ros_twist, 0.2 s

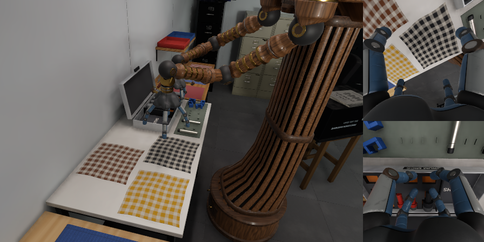R 612 -191 934, 0 1 -100, 82 58 0, 53, tips 0 -37 179, 37 0 179, 0 36 179, -37 0 179. L 644 263 1030, 0 0 -100, 0 -100 0, 195, tips 0 110 179, 110 0 179, 0 -110 179, -110 0 179. Base. Camera 577 1213 1640, -1 -85 -53, -100 -3 6

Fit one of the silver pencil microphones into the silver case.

right_twist: {linear: {x: -0.133, y: 0.130, z: 0.002}, angular: {x: 0.00, y: 0.00, z: 0.00}}
right_gripper: {position: 0.053}
right_thumb: {thumb_x: 0.000, thumb_y: 0.000, thumb_z: 0.000}
right_index: {index_x: 0.000, index_y: 0.000, index_z: 0.000}
right_middle: {middle_x: 0.000, middle_y: 0.000, middle_z: 0.000}
right_ring: {ring_x: 0.000, ring_y: 0.000, ring_z: 0.000}
left_twist: {linear: {x: 0.000, y: 0.000, z: 0.000}, angular: {x: 0.00, y: 0.00, z: 0.00}}
left_gripper: {position: 0.195}
left_thumb: {thumb_x: 0.000, thumb_y: 0.000, thumb_z: 0.000}
left_index: {index_x: 0.000, index_y: 0.000, index_z: 0.000}
left_middle: {middle_x: 0.000, middle_y: 0.000, middle_z: 0.000}
left_ring: {ring_x: 0.000, ring_y: 0.000, ring_z: 0.000}
cmd_vel: {linear: {x: 0.000, y: 0.000}, angular: {z: 0.00}}
